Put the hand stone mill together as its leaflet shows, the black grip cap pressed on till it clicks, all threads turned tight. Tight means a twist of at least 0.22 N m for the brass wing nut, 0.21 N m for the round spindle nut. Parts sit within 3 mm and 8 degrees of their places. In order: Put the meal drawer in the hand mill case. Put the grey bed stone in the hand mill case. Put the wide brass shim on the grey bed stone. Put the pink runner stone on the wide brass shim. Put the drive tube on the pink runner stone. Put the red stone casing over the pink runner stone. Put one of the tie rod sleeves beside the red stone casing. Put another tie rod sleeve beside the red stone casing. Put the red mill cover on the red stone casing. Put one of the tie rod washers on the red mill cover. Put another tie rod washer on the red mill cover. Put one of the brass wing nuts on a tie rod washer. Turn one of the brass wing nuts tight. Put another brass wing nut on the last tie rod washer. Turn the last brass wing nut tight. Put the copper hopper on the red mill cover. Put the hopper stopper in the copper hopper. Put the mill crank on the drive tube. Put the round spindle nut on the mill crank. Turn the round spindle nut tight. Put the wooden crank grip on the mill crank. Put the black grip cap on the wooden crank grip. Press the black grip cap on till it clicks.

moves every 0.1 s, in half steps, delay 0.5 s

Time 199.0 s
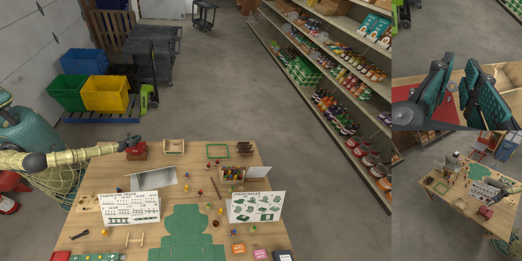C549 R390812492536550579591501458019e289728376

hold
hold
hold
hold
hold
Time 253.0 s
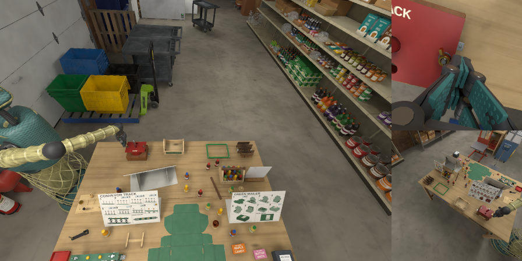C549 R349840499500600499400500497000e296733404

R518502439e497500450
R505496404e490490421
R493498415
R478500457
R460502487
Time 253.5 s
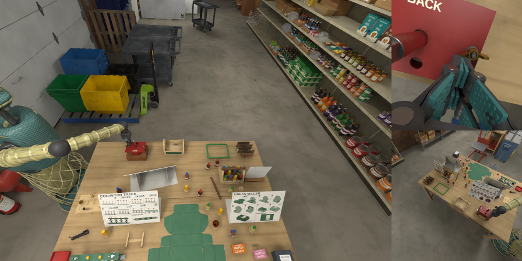C549 R359840500499600500400499497000e298737408

R449500499
R453500506
R468498518e498496506
R483496539
R491494551499500502536
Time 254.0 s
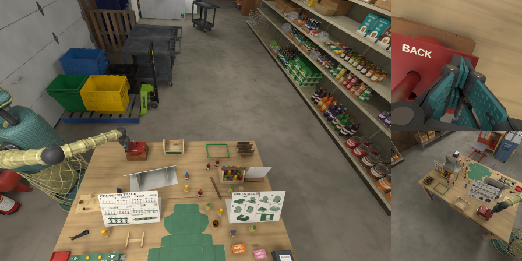C549 R357840484500600500400500497000e295733393

R499484537
R510476515
R531480502
R541494501
R527502501
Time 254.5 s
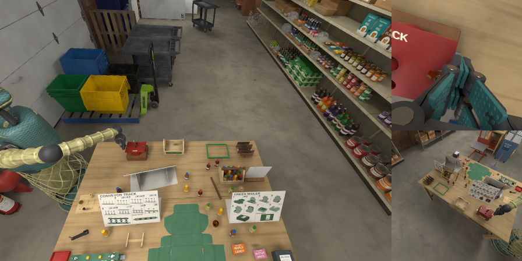C549 R349840490500600500400500497002e294731396

R508500502
hold
hold
R499514502500500500494e505514495
R499528502500500500464e507518498
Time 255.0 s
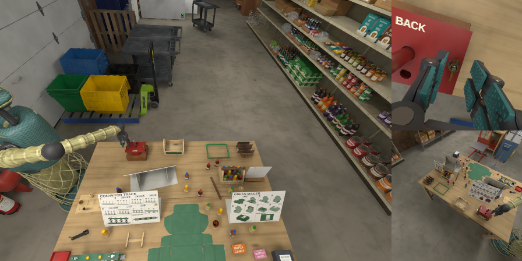C549 R355837492499600500400499497036e295731399

R499522502
hold
hold
R499498502501506498500
R500498500500544500500
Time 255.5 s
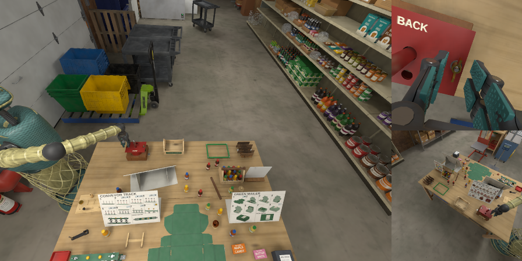C549 R355838493499600500400499497029e296733399

R500498500500584500500e491470520
R500498500500602500500
R500498500500604500500e485460533
R500498500498606499500e484460537
R500498500498606499500
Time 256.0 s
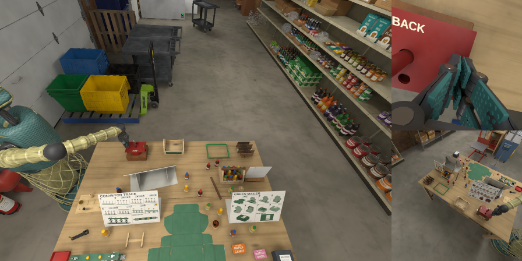C549 R355840492500600500401500511003e296732401

R502498501498606499500e480460544
R502498499498606499500
R502498499498606499500e478462552
R502498499498606499500
R502498499498606499500e474464557
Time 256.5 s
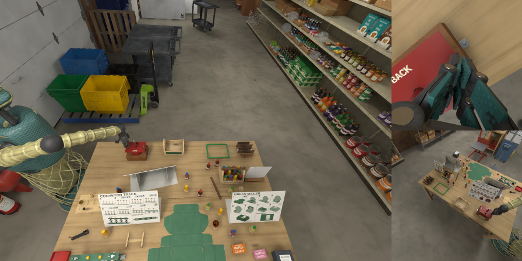C549 R354840493500600501444499583003e293725407

R503498497498606499500
R501498496498606499500e473470563
R501498496496602499500e474476557
R501498496496582499500e486488531
R502498494498560499500e499498502
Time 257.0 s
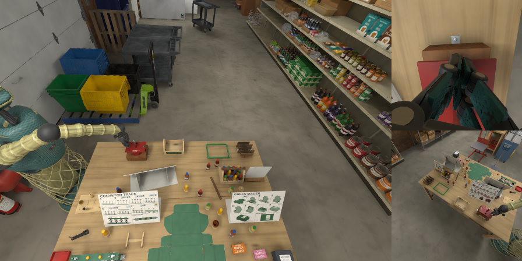C549 R354841493500600501539499592003e287714420

R502498494498550499500e506504487
R502498494498546499500e507506481
R500498494498530499500
hold
hold
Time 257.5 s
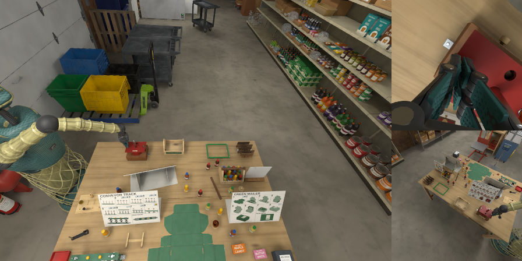C549 R354841493500600500595500531003e282709433

R499498496498516501500e498498506
R500498494498528501500
R500498494498532499500
R500498494498530499500
R500498494498520499500
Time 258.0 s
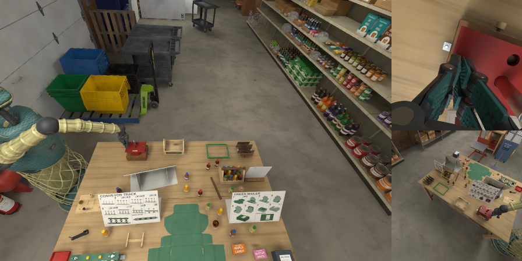C549 R354841493501600500600499507003e283709430

hold
hold
R500498494498506501518
hold
hold
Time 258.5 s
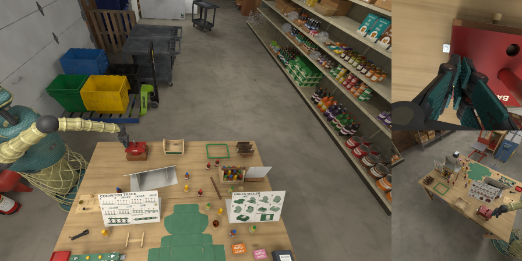C549 R355841493500600500599500487003e282708433

hold
hold
hold
hold
R500478500
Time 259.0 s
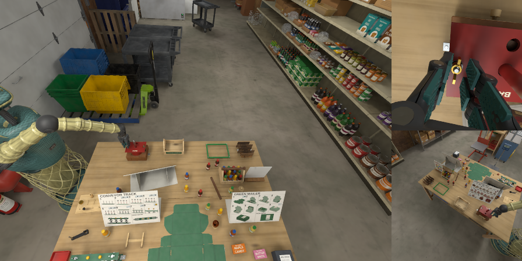C549 R355840492500600500599500484024e281708433

R499456502
R499444502e484474483
R498448499
R501468498
hold
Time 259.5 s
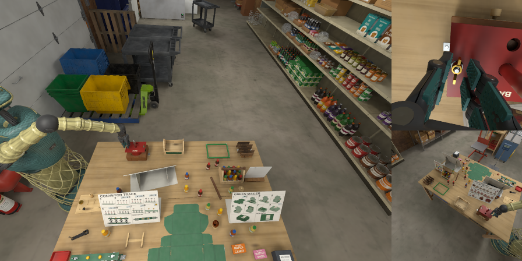C549 R355839492500600499599500484024e281707434

hold
hold
hold
B498500505
B493500515
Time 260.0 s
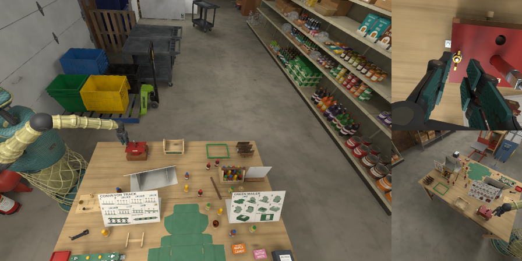C549 R354829492500600499599500484024e278702431

B489500527
R497498505 B485499537
B480499547
R497500503 B476499555
B473498563
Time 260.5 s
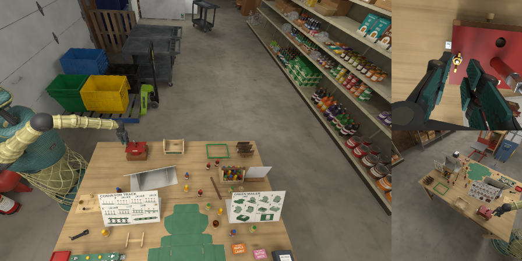C549 R354829494500600499599500485024e278702432

B471498570
B468498573
R500500500 B466498576
R498498499 B465497580
B466497580
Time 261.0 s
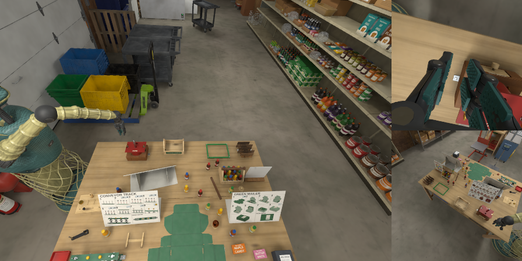C549 R337829526500600499600500502024e273703450

B466497578
B467498575
B469498571
B472498566
B474498559
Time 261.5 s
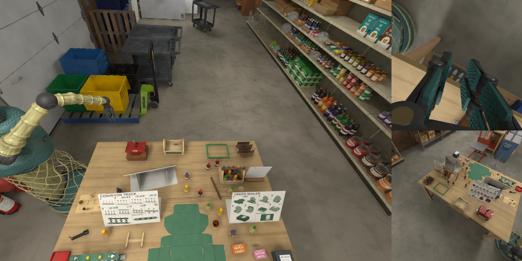C549 R296829573500600499595500530024e257703481

B478499550
B482499541
R505500497 B486499532
B491499521
R504500499 B496499511
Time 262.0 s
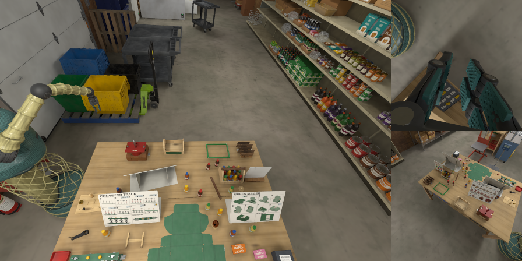C549 R247829605501600499584500554024e234703506

R505500497 B501499507
B506500512
B512500522
R497502505 B518500532
B524500542
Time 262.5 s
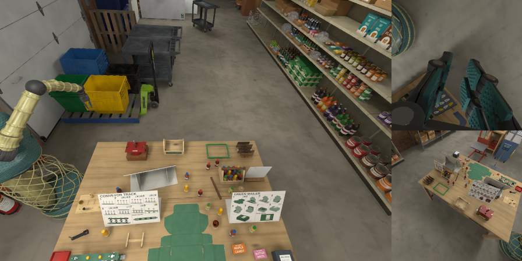C549 R222829614501600499576500564024e219702516

B529501552
R499500502 B533501560
B537502566
B541503573
R498502501 B544503578
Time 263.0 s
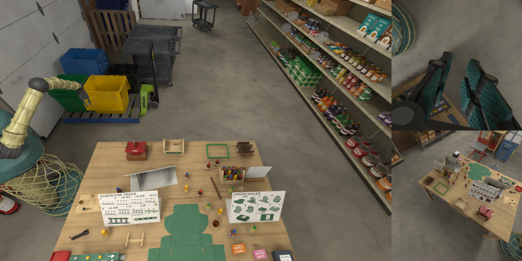C549 R216829625501600500572500570024e219702524

B546503580
B546504581
R496498499 B548504584
B548504582
B546504580
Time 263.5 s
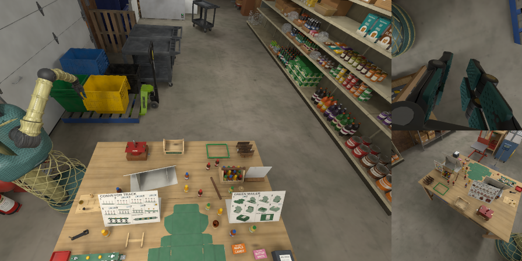C549 R188829656501600500553500585024e215702558

B544504576
B542503570
R501498498 B539503564
B535502559
B530502550
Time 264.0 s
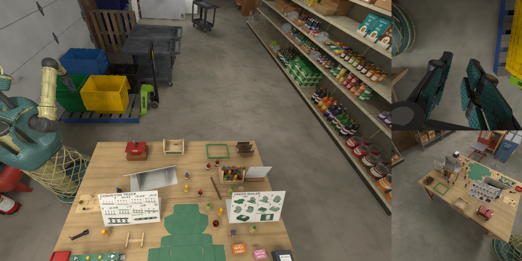C549 R138829689501600500523500597024e194703608

B525502543
R501496496 B520501533
R502498499 B514501522
R504498499 B508501513
R504498499
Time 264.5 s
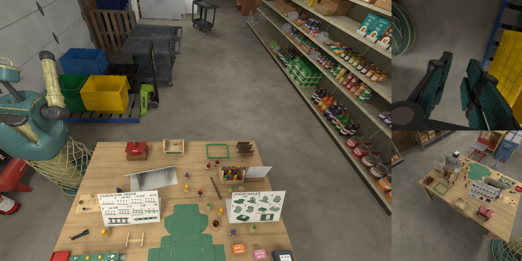C549 R098829701501600500499500600024e171703635

B504501496
B508501489
B513501481
B518500473
R504500501 B523500465
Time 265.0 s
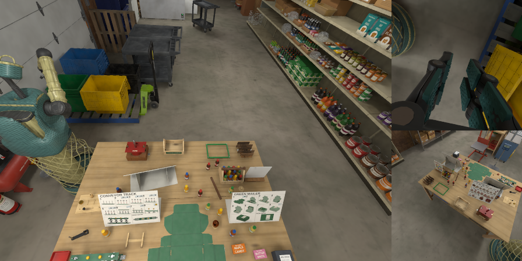C549 R085829703501600500492500600024e163702643

B528500459
B532499453
R501500502 B537499445
B541498441
B545497435
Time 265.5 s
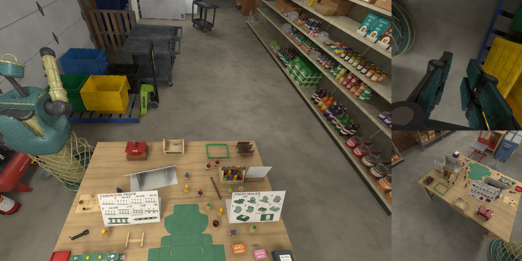C549 R095829713501600500498500600024e168702648

B549497431
R502500501 B552497428
B555496423
R502500501 B557495419
R504500499 B559495419
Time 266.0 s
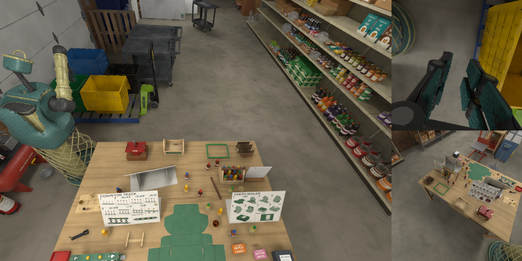C549 R136829742501600500518500598024e195702664

B561495418
B562495416
B562494416
B564494415
B563494418
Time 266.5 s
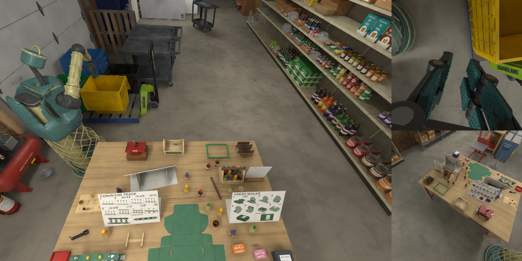C549 R193829766501600500542500591024e226702674

B563494417
B562495419
B560495421
B559495421
B557495425
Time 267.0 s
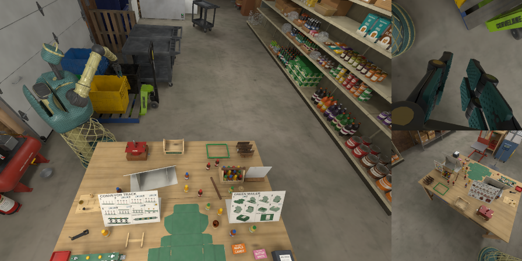C549 R270829774501600500569500573024e272702676

B554495429
B551496433
B548496438
B545496441
R498498499 B541497447
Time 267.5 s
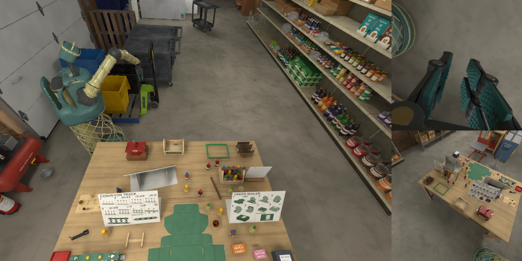C549 R349829756500600499589500546024e323702661

B536497454
B532498459
R498498501 B528498467
B523498473
B518499479
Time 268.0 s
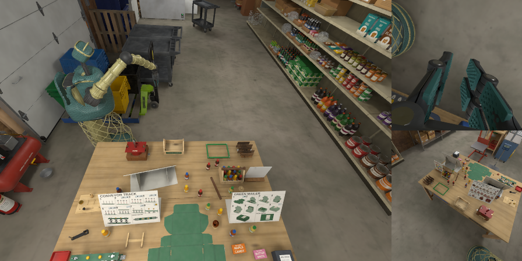C549 R396829730500600499597500525024e348702645

B513499486
R495496505 B508499491
R497498503
B503499498
B506499497
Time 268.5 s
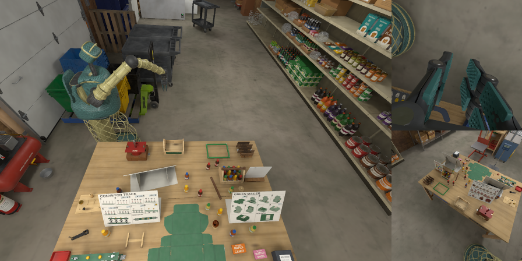C549 R424829708500600499599500510024e364702630

B511499499
B515499501
B520499504
B525499505
B530500508
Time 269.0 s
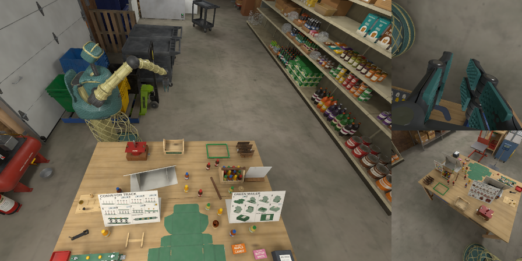C549 R429829704500600499600500508024e369702627

B534500510
B538500509
B542501510
B545501510
B549501507
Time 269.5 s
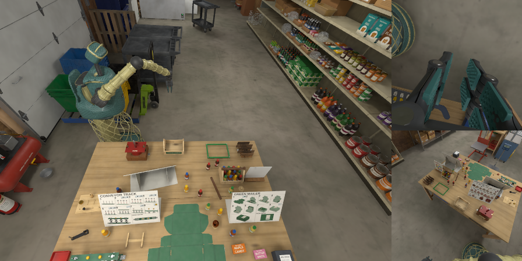C549 R442829702500600499600500507024e381702625

B553501507
B556502506
B558502505
B561502503
B564502502
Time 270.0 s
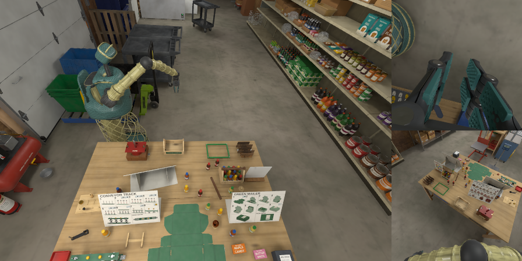C549 R462829703500600499600500507024e399702626

B565502500
B567501499
B568501498
B568501498
B570501498
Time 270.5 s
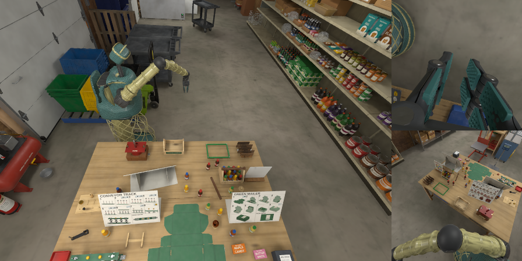C549 R496829707500600499600500508024e436702629

B570501498
B569501498
B569501498
B569500498
B568500498
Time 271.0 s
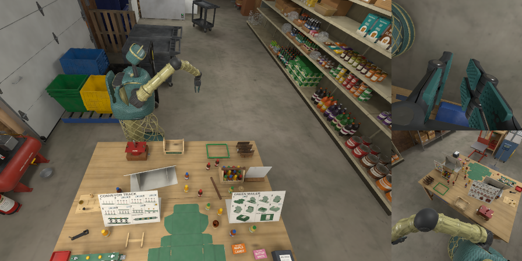C549 R529829708500600499600500508024e466702630

B566500499
B565500500
B563500500
B560500500
B558500500
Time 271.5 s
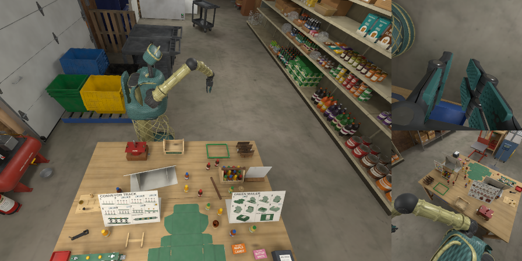C549 R571829709500600499600500508024e511702632

B555500500
B552500500
B549500500
B545500500
B541500500
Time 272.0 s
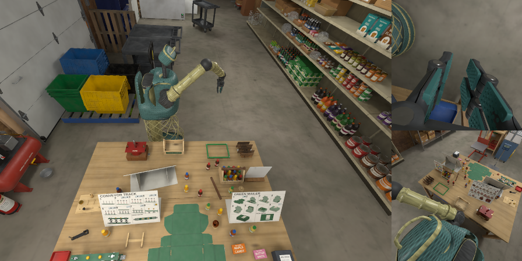C549 R601829710500600499600500508024e538702633

B538500500
B533500500
B529500500
B524500500
B519500500
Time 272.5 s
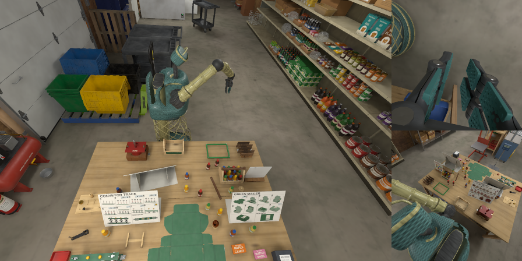C549 R630829711500600499600500508024e569702634

B515500500
B510500500
B505500500
hold
hold
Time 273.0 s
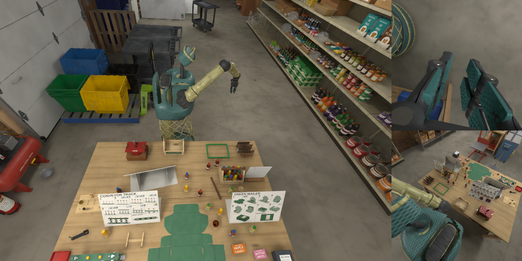C549 R644829712500600499600500508024e582702634

hold
hold
B500500500
B504500502
B511500507
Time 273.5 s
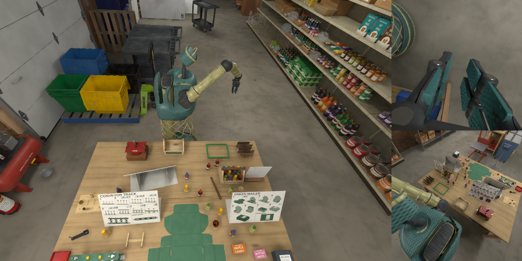C549 R647829712500600499600500508024e587702634

B518500511
B525500515
B533501520
R499500502 B540501525
B546501527
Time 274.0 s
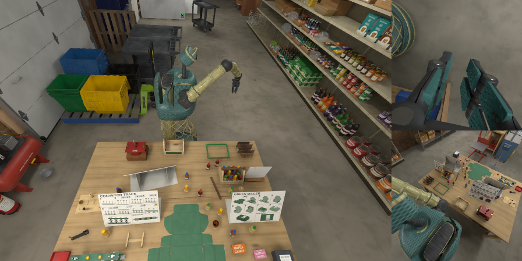C549 R648828713500600499600500509024e588702635

B551501531
B556502535
B560502537
B563502538
B565502540
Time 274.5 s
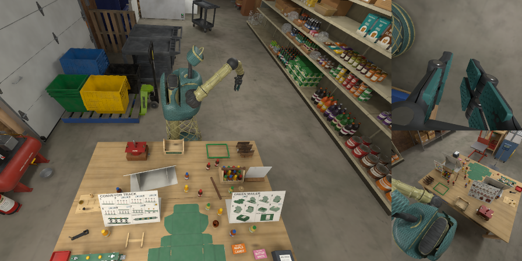C549 R659829727500600499599500516024e603702644

R499500502 B567503541
R499500502 B566503541
B566502540
B564502538
B561502538
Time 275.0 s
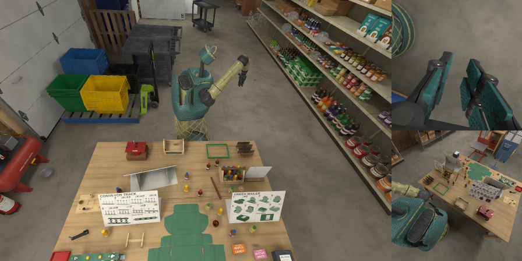C549 R680829758500600499595500531024e639702669

B558502536
B554502533
B548502530
B542501526
B536501521
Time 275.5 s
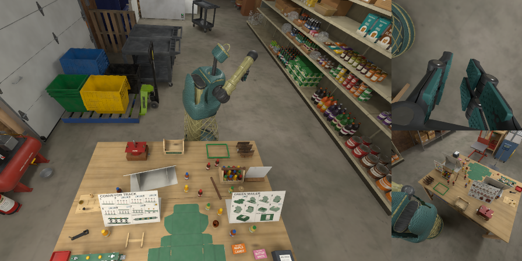C549 R694829789500600499590500543024e663702692

B529501517
R501498498 B521501513
B514500508
hold
B503500500
